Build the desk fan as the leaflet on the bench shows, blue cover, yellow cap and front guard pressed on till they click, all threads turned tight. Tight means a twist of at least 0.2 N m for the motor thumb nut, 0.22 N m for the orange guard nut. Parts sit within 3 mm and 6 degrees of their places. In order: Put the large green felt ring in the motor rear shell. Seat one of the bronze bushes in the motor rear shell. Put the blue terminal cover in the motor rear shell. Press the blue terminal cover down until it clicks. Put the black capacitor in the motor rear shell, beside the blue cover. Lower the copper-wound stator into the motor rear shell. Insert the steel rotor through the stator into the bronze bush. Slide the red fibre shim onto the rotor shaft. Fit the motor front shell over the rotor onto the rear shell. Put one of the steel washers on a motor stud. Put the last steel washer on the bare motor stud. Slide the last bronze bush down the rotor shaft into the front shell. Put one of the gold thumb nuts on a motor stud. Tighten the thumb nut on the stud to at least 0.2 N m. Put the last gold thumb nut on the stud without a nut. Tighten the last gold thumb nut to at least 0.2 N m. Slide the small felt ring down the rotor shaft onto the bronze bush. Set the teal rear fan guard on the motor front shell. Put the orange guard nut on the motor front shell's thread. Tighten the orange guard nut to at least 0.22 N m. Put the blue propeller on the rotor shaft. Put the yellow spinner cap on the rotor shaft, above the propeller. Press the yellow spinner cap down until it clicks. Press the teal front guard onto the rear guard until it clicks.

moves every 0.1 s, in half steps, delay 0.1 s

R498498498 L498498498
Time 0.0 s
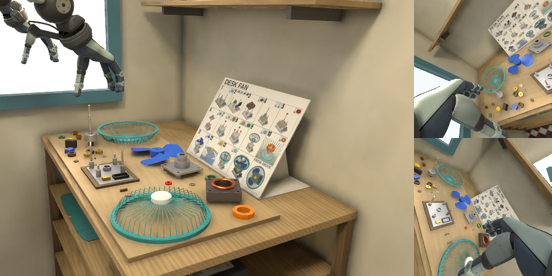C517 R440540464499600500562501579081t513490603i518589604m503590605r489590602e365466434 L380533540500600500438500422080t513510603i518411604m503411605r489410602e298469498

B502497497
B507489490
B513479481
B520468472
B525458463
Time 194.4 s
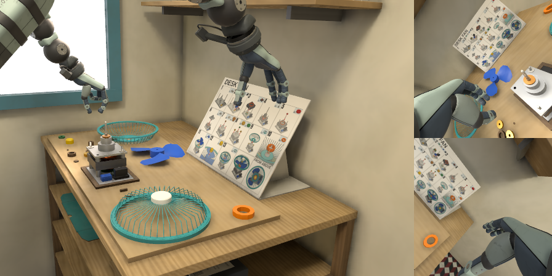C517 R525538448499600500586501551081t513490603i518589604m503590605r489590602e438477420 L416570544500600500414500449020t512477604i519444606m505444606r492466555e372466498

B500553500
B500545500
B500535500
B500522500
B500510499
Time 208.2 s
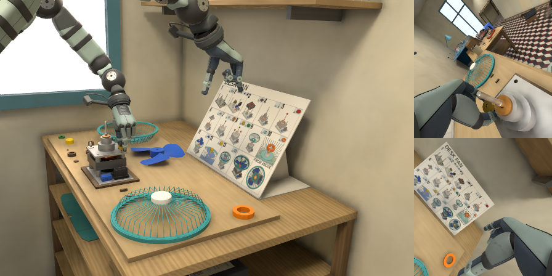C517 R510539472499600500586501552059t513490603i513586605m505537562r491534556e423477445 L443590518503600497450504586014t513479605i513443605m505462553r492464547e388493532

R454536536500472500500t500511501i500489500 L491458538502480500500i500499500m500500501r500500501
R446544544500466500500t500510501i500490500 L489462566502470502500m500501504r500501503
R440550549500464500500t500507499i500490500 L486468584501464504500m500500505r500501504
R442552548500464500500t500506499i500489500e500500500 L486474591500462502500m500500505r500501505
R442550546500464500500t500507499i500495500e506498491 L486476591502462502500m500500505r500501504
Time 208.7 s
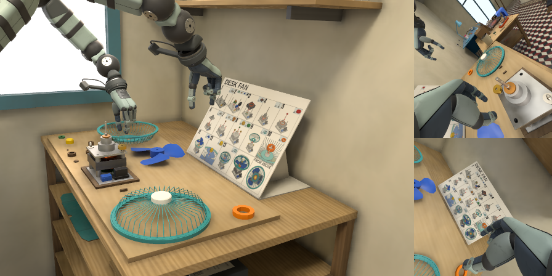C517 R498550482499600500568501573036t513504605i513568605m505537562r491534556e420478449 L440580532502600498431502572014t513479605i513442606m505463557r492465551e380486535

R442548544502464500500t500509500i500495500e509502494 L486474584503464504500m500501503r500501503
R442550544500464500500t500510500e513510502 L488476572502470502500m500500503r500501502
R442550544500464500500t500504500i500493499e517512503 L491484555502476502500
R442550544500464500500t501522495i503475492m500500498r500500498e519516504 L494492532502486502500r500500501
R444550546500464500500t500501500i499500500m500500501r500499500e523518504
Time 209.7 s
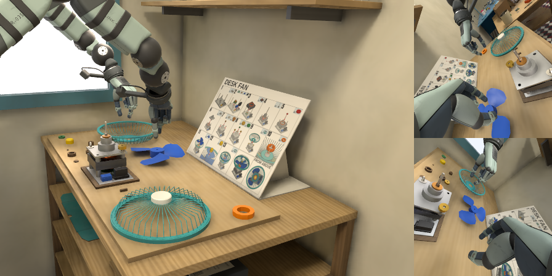C517 R467577507499600499508501600018t513518604i512560605m505537562r491534556e426483451 L438575552500600500413500550014t513479605i513442606m505463562r492466555e372482541

R425532535500464500500e507520515
R420524530500464500500e503516514
R419518524500466500500e502510510
R430510518500474500500e502504502
R447504513500484500500e505502497
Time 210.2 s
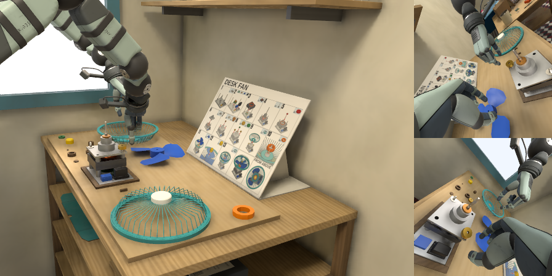C517 R447584516499600499476501597019t513518604i513561605m505537562r491534556e427487454 L438575552500600500413500550014t513479605i513442606m505463562r492466555e372482541

R470500504500492500500
hold
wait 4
L499498496
L499498494
hold
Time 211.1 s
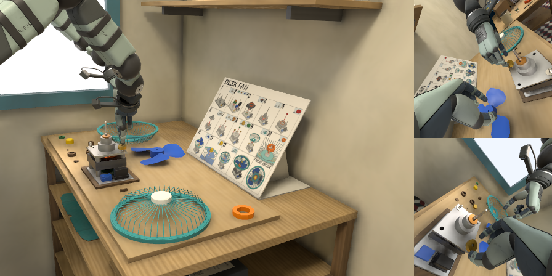C517 R442584517499600499470501595019t513518604i513561605m505537562r491534556e427486454 L438575552500600500413500550014t513479605i513442606m505463562r492466555e372482541

hold
L500498498
R500500498
R500508498
R500518500
R500520500502500500500
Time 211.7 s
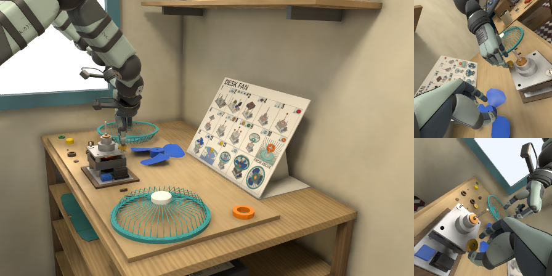C517 R442586517499600499470501596019t513518604i513561605m505537562r491534556e427487454 L438575552500600500413500550014t513479605i513442606m505463562r492466555e372482540

R500518500
R498514498
R498510498
hold
hold
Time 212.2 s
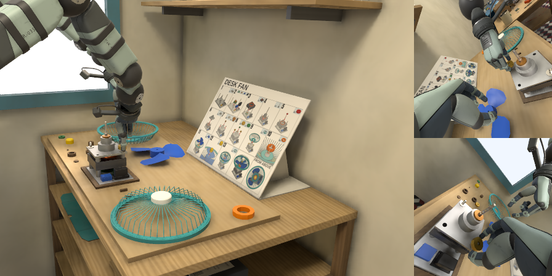C517 R442590518499600500470500596019t513518604i513561605m505537562r491534556e429490456 L438575552500600500413500550014t513479605i513442606m505463562r492466555e372482540

R499500496
hold
Rt500501500i500499500
hold
R500498498500496500500t500505499i500495499m500500499r500500499
R500498498500472500500t500500501i500499500m500499500r501500500
R500498498500450500500t500503500i500497500m500500501r501500500
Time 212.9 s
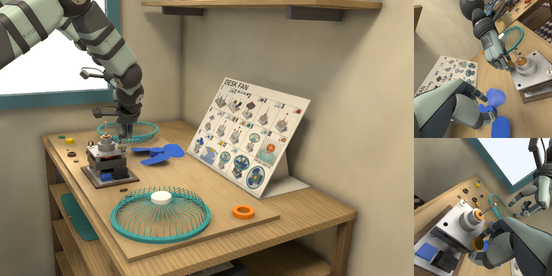C517 R442590517499600500469500595016t513519604i513559605m505537562r491534555e429490456 L438575552500600500413500550014t513479605i513442606m505463562r492466555e372482540

R500498498500458500500t500503501i500502501m500500501r500500501
R500498498500490500500t500504500
R497498496500542500500t500504500i500501500
R495498497500588500500t500504500e471458489
R495498497500610500500t499500500i500498500e467456488
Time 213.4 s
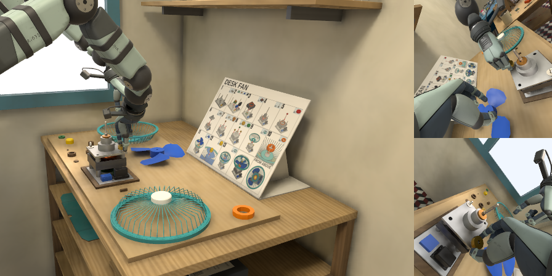C517 R442590518499600499458500591012t513523604i513560606m505536563r492534556e431492456 L438575552500600500413500550014t513479605i513442606m505463562r492466555e372482540

R498498498502612500500t501504499i500494499m500500499r500500499e467466496
R498498498502608498500t502508498i501490498m500500497r500500497
R498500500500604498500t502512496i502487496e451492530
R498500500500602498500i501488497m500500497r500500497e479514529
R498498498502602500500i501490497e504534532
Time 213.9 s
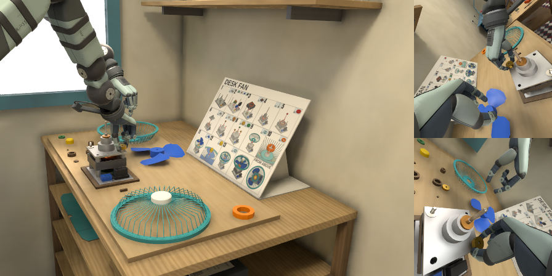C517 R442590517499600499552501586009t512525604i513556605m505536560r492534554e419484457 L438575552500600500413500550014t513479605i513442606m505463562r492466555e372482541

R500496498502578500500t501505499i500495499m500500499e512538528
R500498498500540500500t501500500i501500500m500500501r500500501e513526516
R500498498500484500500t500499500i500501500e537512482
R500498498500430500500t501500500i500501500
R501500496500402500500m500500501r500500501
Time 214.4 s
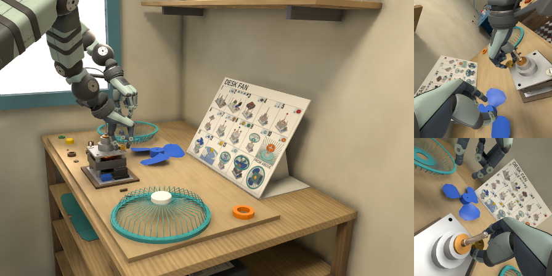C517 R442590518500600500585500553011t511523604i513557605m505536560r492534553e423489460 L438575552500600500413500550014t513479605i513442606m505463562r492466555e373482540

R501500496500394500500
R501500496500390500500
R500498498500388500500
R500498500500388502500
R500498500502388502500
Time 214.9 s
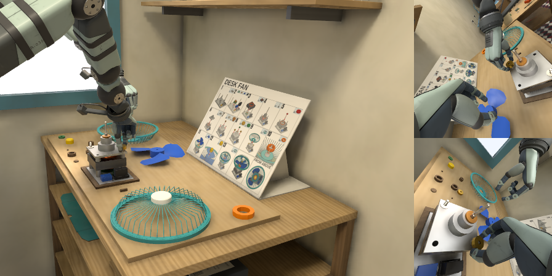C517 R442590517500600499507501600012t512523604i513558605m505536560r492534554e439491443 L438575552500600500413500550014t513479605i513442606m505463562r492466555e372482541

R500498498502406500500t501502500i500498500m500500502r500500502
R499498496500448500500t501507499i500494499m500500501r500500501
R497498496500504500500t501511497i501489497m500500498r500500498
R495500497500562500500t500511497i501489497
R497498496500600500500t501511497i501489497m500500497
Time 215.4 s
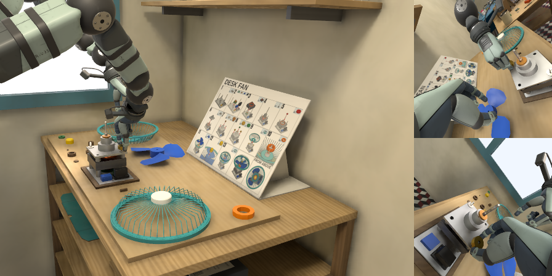C517 R442590518499600500450500587009t513525604i513557605m505536561r492534554e443497444 L438575552500600500413500550014t513479605i513442606m505463562r492466555e372482540

R497498496500614500500m500500497r500500498
R498500498500612500500r500500498
R498498498500608498500m500500497r500500498
R498498498500608498500
R498498500500610498500m500500498r500500498e434508578
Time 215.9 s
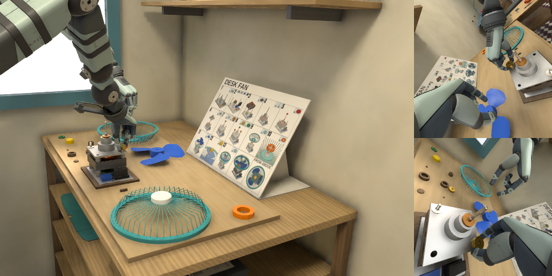C517 R442590517499600499543501590009t512525604i513556605m505536556r492534551e434488449 L438575552500600500413500550014t513479605i513442606m505463562r492466555e372482540

R498498500502596498500t501507498i501493498r500500499e460528565
R498498498502556498500t500501500i500499500m500500501r500500501
R500498498500504500500t501500500i500501500
R500498498500446500500t501500500i500501500r500500501
R501500496500408500500t501500500i500501500
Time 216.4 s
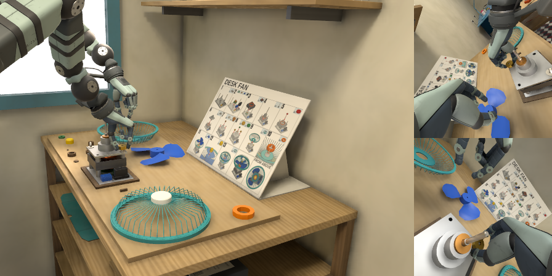C517 R442590517500600500586500550011t511524604i512557605m505536555r492534550e425491460 L438575552500600500413500550014t513479605i513442606m505463562r492466555e373482541

R501500496500396500500
R502500498500392500500e572520422
R500498498500388502500
R500498498500388502500
R500498500502386500500i500499500
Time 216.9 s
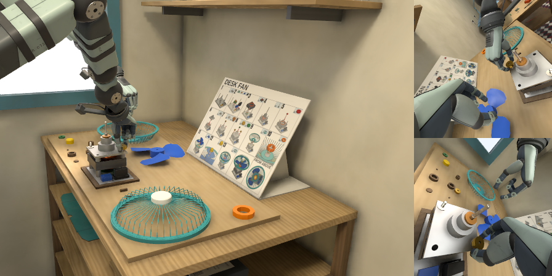C517 R442590517499600499513501599012t512523605i512559605m505536556r492534550e441493442 L438575552500600500413500550014t513479605i513442606m505463562r492466555e372482540

R500498500502396500500t501501500m500500507r500500505
R500498498500436500500t501501500i500496500
R499500496500488500500t501504499i501497499m500500505
R497500496500546500500t501508498i501493498m500501499r500500499
R497498496500592500500t501513496i502489497m500500497
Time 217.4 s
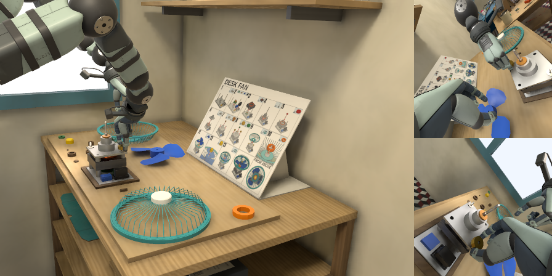C517 R442590518499600500449500586011t512524604i512558605m505536562r492534555e444498443 L438575552500600500413500550014t513479605i513442606m505463562r492466555e372482540

R495498497500610500500t502512497r500500497e485472497
R495498497500612500500m500500497
R496498499500610500500r500500498
R496498501500608498500t504510497m500500497r500500498
R496498501500610498500
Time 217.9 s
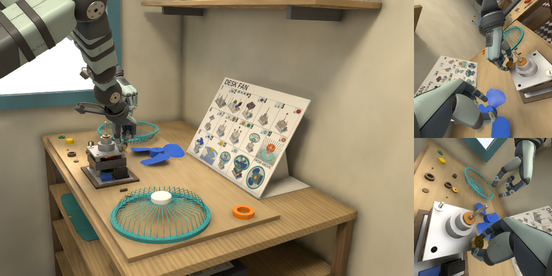C517 R442590517498600499537501593009t511526604i513557605m505537558r492534552e438491445 L438575552500600500413500550014t513479605i513442606m505463562r492466555e373482540

R494496501502604498500m500500497r500500498
R496496501502568498500
R496496501502528498500m500500498r500501498
hold
hold
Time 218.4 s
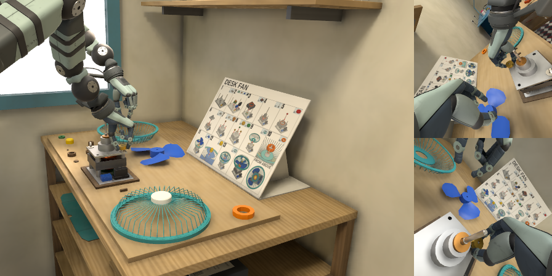C517 R442590517500600500588500547009t511525604i513556605m506537554r492534549e425491461 L438575552500600500413500550014t513479605i513442606m505463562r492466555e373482540

R498496502t504508498i500493498m500501499
R498496502500494500500t501503499i500498499m500501500
R498498502500458502500t499500500i500501500m500500501
R500498500500416502500t500499500m500499501
R501498496500396500500
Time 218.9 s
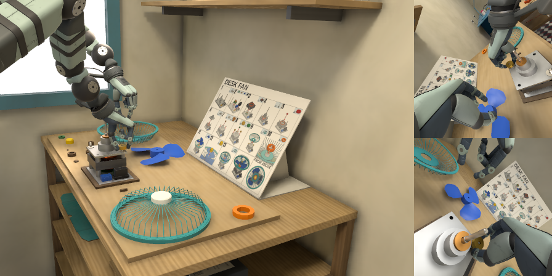C517 R442590517499600500582501557011t510524604i513558605m506537554r492535548e427491458 L438575552500600500413500550014t513479605i513442606m505463562r492466555e372482541

R503498495502394500500
R502498498500390500500e564528432
R500498500500388500500t500502500
R500500498500388502500
R498498498502390502500t502500500i500501500m500500506r500499506
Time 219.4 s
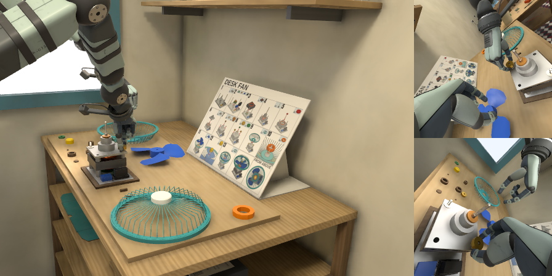C517 R442590517499600499499501600012t511523604i513558605m506536554r492535548e443494441 L438575552500600500413500550014t513479605i513442606m505463562r492466555e372482540

R498498498502422500500t502501500m500500508r500499507
Rt501505499i500496500
R497500496500530500500t501510497i501491498m500501500r500501500
R497500496500582500500t501507498i501494499m500500497r500500497
R497498496500608500500t502506499i501496499
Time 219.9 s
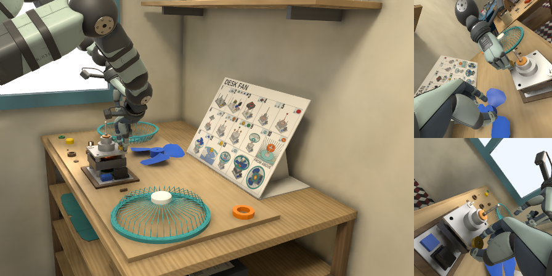C517 R442590518499600500455500589010t512524604i513557605m506536561r492534554e445498442 L438575552500600500413500550014t513479605i513442606m505463562r492466555e372482540

R495498497500612500500i500495499m500500497r500500498
R496498499500610500500t503507499i501493499r500500498e460476543
R496498501500610498500t503509498i501492498m500500497r500500498
R496498501500610498500t503510497i501490498r500500498
R496498501502612498500i501491498m500500498r500500498
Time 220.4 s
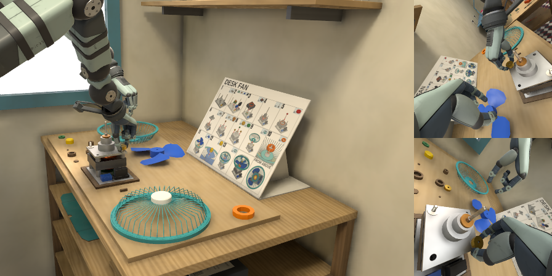C517 R442590517499600499549501587009t511525604i513557605m506537556r492534550e436490448 L438575552500600500413500550014t513479605i513442606m505463562r492466555e372482540

R496498501502582498500t501505499i500496499m500501500r500500499
R498498500502538498500t500500501i500501500m500500501r500500501
R500498500502480500500t501499500i500501500
R500498498500428500500i501501500
R501498496500400500500
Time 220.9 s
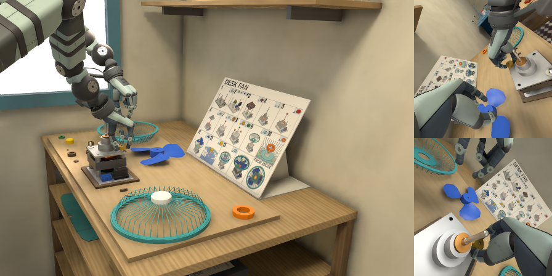C517 R442590517499600500584501554012t510523605i513558605m506537556r492534550e426491459 L438575552500600500413500550014t513479605i513442606m505463562r492466555e373482540

R501498496500394500500e577512417
R502498498502392500500
R502498500502388500500
R500498500500388500500
R498500498500388500500
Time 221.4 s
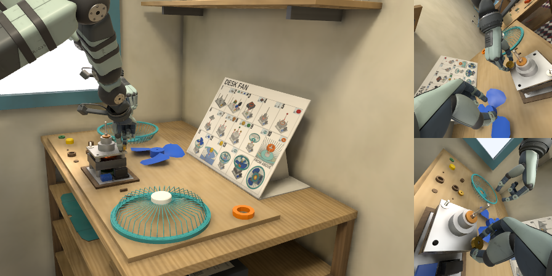C517 R442590517499600500505500600012t512523604i514559605m506536556r492534550e442493441 L438575552500600500413500550014t513479605i513442606m505463562r492466555e373482541

R498498498502410500500t501503500i499498500m500500506r500500505
R500498498500452502500t501500500i499497500
R497500496500510500500t501503500i500499500
R497500496500568500500t500507498i500495499m500501500r500501500
R497498496500602500500m500500497r500500497
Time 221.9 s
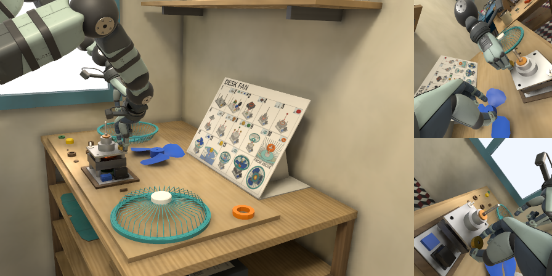C517 R442590518499600500451500587012t513523605i513558605m506536561r492534555e445498442 L438575552500600500413500550014t513479605i513442606m505463562r492466555e372482540

R497498496500612500500t500505499i500496499e479474506
R498498498500612498500t501504499i501496499m500500497r500500498
R498498500500610498500i501495499m500500497r500500498
R498498500502608500500t502505499i501494499r500500498
R498498500502610500500t502507498i501493498m500500497r500500498
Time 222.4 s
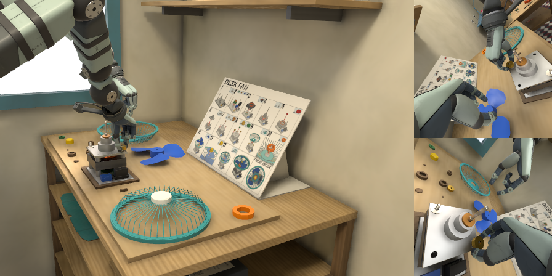C517 R442590517499600499545501589010t511525604i513557605m506537557r492534551e437491447 L438575552500600500413500550014t513479605i513442606m505463562r492466555e372482540

R498496498502594500500t501504499i500497499m500500499r500500499
R498496498500552498500t500501500i500501500m500500501r500500501
R500498498500498500500t501500500m500500502
R502500498500442500500t501500500
R503500495500406500500
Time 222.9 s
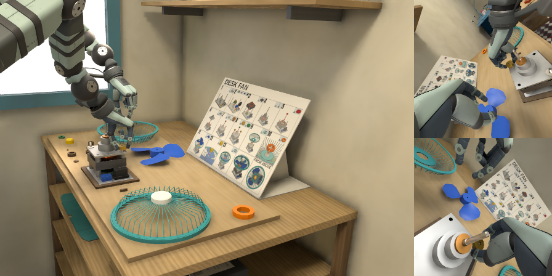C517 R441590518500600500586500551011t510524604i513558605m506536556r492534551e426491460 L438575552500600500413500550014t513479605i513442606m505463562r492466555e373482540

R503498495500394500500e579508415
R502498498500392502500
R500500498500390502500
R500500498500388502500t499501500
R498498498500386500500
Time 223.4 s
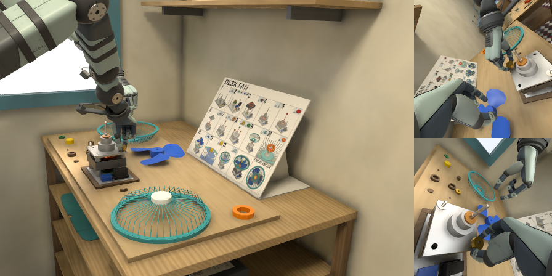C517 R442590517499600499511501599011t512523604i513558605m506537557r492534551e442493442 L438575552500600500413500550014t513479605i513442606m505463562r492466555e373482541

R500498498502400500500t501502500i499499500m499500505r500500504
R498500498502440500500t502506499i500494499m500500504r500500503
R498500498500492500500t502511497i501490498m500501500r500501500
R497498496500552500500t501511497i501489498m500500497r500500498
R497498496500594500500t501512496i501489497r500500498
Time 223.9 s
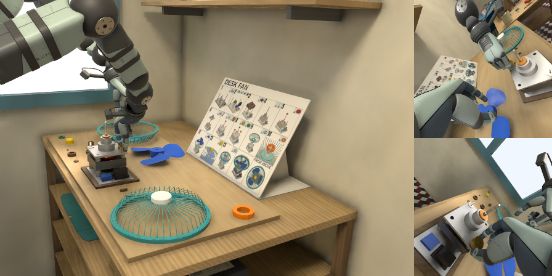C517 R442590518499600500449500586009t512525604i513557605m506537560r492534553e445498443 L438575552500600500413500550014t513479605i513442606m505463562r492466555e372482541

R497498496500610500500t502512497m500500497r500500498e484474499
R498498498500612500500t502511497r500500498
R498498498500610500500m500500497r500500498
R498498498500608500500
R498498500500608498500m500500498r500500498
